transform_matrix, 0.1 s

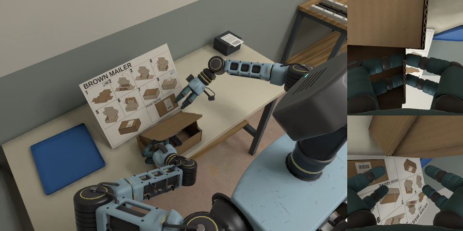R 594 -108 925, 16 77 -62, -60 58 56, 56, tips 19 -36 119, 19 36 119, -19 36 119, -19 -36 119. L 501 98 902, 92 2 -39, -4 100 -4, 0, tips 19 6 107, 19 -7 107, -19 -7 108, -19 6 108. Base. Camera -6 355 1720, 53 -38 -75, -60 -80 -2
right matrix: -0.788 -0.595 0.156 0.594 -0.284 0.577 0.766 -0.108 -0.546 0.559 -0.624 0.925; gripper: 0.056; thumb: 0.019 -0.036 0.119; index: 0.019 0.036 0.119; middle: -0.019 0.036 0.119; ring: -0.019 -0.036 0.119
left matrix: -0.385 -0.043 0.922 0.501 -0.055 0.998 0.024 0.098 -0.921 -0.041 -0.386 0.902; gripper: 0.000; thumb: 0.019 0.006 0.107; index: 0.019 -0.007 0.107; middle: -0.019 -0.007 0.108; ring: -0.019 0.006 0.108
base: 0.000 0.000 0.000

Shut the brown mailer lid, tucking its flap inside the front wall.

right matrix: -0.774 -0.621 0.124 0.600 -0.240 0.469 0.850 -0.075 -0.586 0.628 -0.511 0.911; index: 0.019 0.037 0.119; middle: -0.019 0.037 0.119; ring: -0.019 -0.037 0.119
left matrix: -0.382 -0.043 0.923 0.502 -0.056 0.998 0.023 0.098 -0.923 -0.043 -0.383 0.902; thumb: 0.019 -0.003 0.101; index: 0.019 0.007 0.094; middle: -0.019 0.009 0.093; ring: -0.019 -0.009 0.093
